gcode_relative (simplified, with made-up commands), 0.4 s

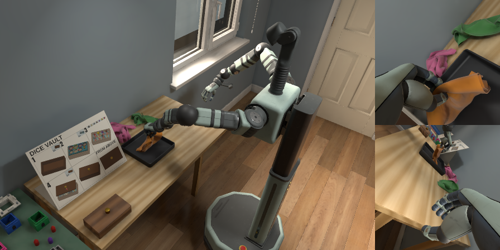R 521 -225 94, 5 19 -98, 35 92 19, 31, tips 13 17 104, 18 61 105, 3 61 105, -10 61 102. L 571 299 99, 14 0 -99, -99 -1 -14, 1, tips 12 -33 103, 19 -47 104, 5 -46 104, -8 -36 47. Base. Camera -263 1276 1194, 41 -67 -62, -82 -57 8

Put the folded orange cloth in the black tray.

T1 G91 G1 X0.0 Y0.0 Z0.0 A0.0 B0.0 C0.0 S31.0
T2 G91 G1 X-7.9 Y-0.2 Z-4.6 A0.0 B0.0 C0.0 S0.1
